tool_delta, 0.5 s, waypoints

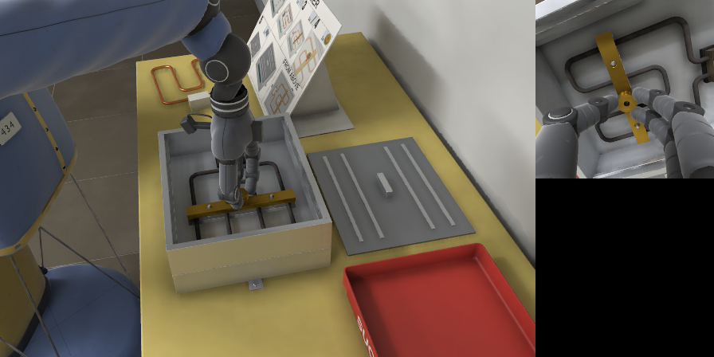R -82 654 728, 0 100 0, 22 0 98, 18, tips 0 -21 176, 15 20 178, -15 19 178. Camera 1580, -3 65 76, 100 5 0

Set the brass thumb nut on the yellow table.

R498501499500500391484t500521491i500483494m500482493
